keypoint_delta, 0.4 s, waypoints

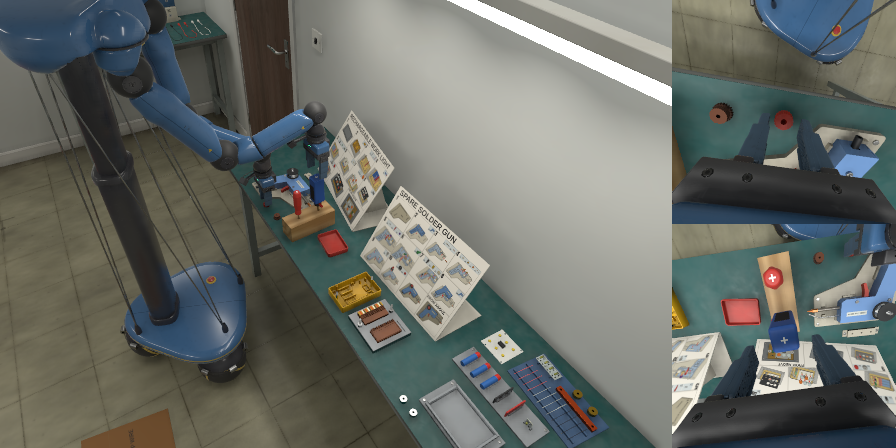R -57 1029 1393, 1 100 0, -55 1 83, 71. L -266 1253 1494, 0 100 0, -49 0 87, 38. Base. Camera 1289, 1 68 73, 100 -1 0

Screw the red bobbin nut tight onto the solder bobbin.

R500500500 L500522500501499500501499500 B500500500
